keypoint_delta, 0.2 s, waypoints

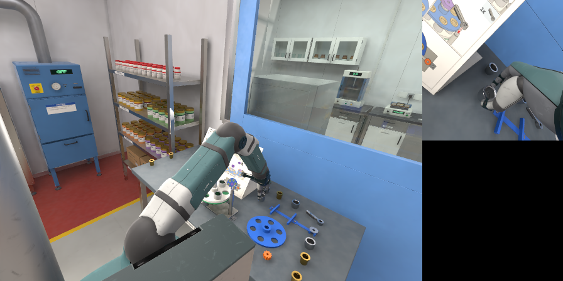R 302 680 862, 0 100 0, 65 0 76, 20, tips 15 21 124, 15 68 125, 6 44 69. Base. Camera 729, 2 40 92, 100 -5 0

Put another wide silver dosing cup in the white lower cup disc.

R450425506509499513489499490t500511498i501488497m500500496
